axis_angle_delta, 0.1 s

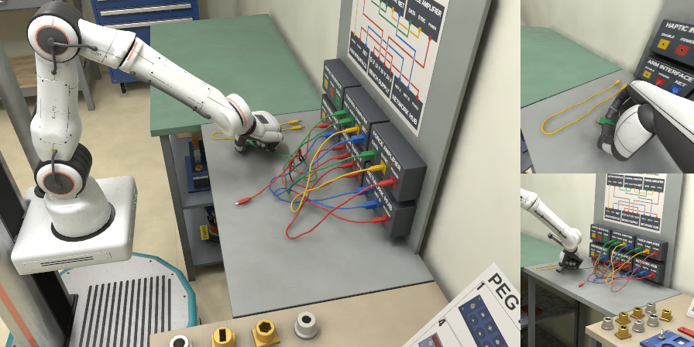R 554 159 -3, -16 36 -92, 87 49 4, 1, tips 25 50 153, 26 81 156, 9 62 91, -14 58 81, -31 59 73. Base. Camera 428 -953 775, 11 78 -62, 99 -16 -3

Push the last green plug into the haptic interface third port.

position: 0.0 0.0 1.3; gripper: 0.0; thumb: 0.2 2.3 -1.1; index: 0.4 -2.2 -1.3; middle: 0.0 0.0 0.0; ring: -0.1 0.2 -0.1; little: 0.1 0.0 0.0
